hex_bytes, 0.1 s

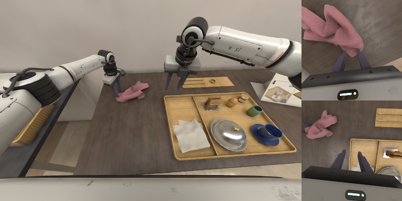R 112 361 375, -5 98 17, 100 6 -4, 50. L -221 515 475, -1 100 0, -32 0 -95, 43. Base. Head 0 52. Camera 1361, 0 78 62, 100 0 0

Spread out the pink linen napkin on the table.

8008008008008008009C380F80880B7FF7FE873AAA800800800800800
